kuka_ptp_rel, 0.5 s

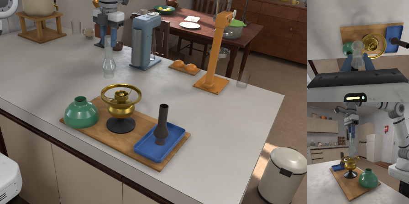R joints 15 22 71 0 88 -15, 596 -139 347, -1 0 -100, 0 -100 0, 33. Torso joints 521. Base. Camera -213 -781 734, 75 39 -53, 51 -86 8

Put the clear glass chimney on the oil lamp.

PTP_REL {A1 8.50, A2 -0.41, A3 2.46, A4 -0.09, A5 -2.08, A6 -8.50}
GRIP(24.8)
